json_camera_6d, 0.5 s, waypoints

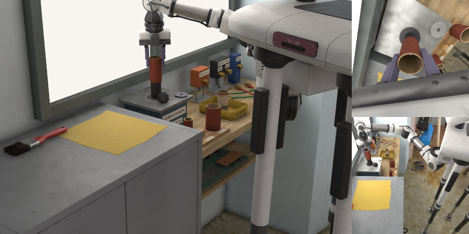R -74 -196 1993, 2 93 38, 100 -3 4, 43. Base. Camera 815, 0 -93 -37
{"arm": {"position": [-0.074, -0.196, 1.993], "rotation": [-0.053, -0.376, 0.925, 0.998, -0.035, 0.043], "gripper": 0.043}, "base": [0.000, 0.000, 0.000]}

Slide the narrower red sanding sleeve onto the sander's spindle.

{"arm": {"position": [-0.073, -0.142, 2.014], "rotation": [-0.062, -0.375, 0.925, 0.998, -0.037, 0.051], "gripper": 0.040}, "base": [0.000, 0.000, 0.000]}
